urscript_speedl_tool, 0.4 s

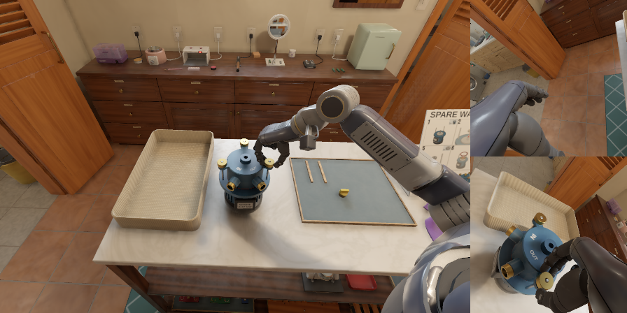R 99 434 421, -1 100 0, -90 -1 45, 23, tips 15 25 124, 24 63 125, 6 64 125, -10 40 66, -21 39 60. L -493 331 181, 0 100 0, 53 0 -85, 96, tips 15 12 123, 21 -106 124, 4 -106 125, -13 -107 122, -28 -104 102. Base. Head -12 45. Camera 638, 1 70 71, 100 -1 0

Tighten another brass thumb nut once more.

speedl(in_tool([0.000, 0.000, 0.000, 0.00, 0.00, 0.00]), a=5) # right
rq_move(244) # right
set_thumb([0.004, 0.044, -0.015]) # right
set_index([-0.002, -0.022, -0.007]) # right
set_middle([-0.002, -0.021, -0.010]) # right
set_ring([0.000, 0.000, -0.012]) # right
set_little([0.003, 0.002, -0.009]) # right
speedl(in_tool([0.000, 0.000, 0.000, 0.00, 0.00, 0.00]), a=5) # left
rq_move(0) # left
set_thumb([0.000, 0.000, 0.000]) # left
set_index([0.000, 0.000, 0.000]) # left
set_middle([0.000, 0.000, 0.000]) # left
set_ring([0.000, 0.000, 0.000]) # left
set_little([0.000, 0.000, 0.000]) # left
set_base([0.000, 0.000, 0.000])
set_head([0.00, 0.00])
